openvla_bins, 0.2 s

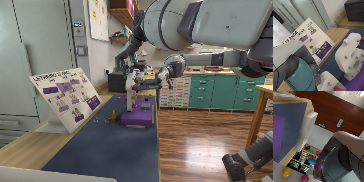R 10 -25 633, -98 20 1, 4 27 -96, 4, tips 22 42 152, 24 78 155, 9 55 79. L -54 -75 661, -1 96 27, 85 15 -51, 0, tips 30 -55 100, 26 -60 154, 8 -55 93. Base. Camera 354, 0 -96 -27

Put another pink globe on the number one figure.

123 128 129 128 124 127 0 128 128 128 128 128 128 128 128 128 128 128 128 128 128 128 0 128 128 128 128 128 128 128 128 128 128 128 128
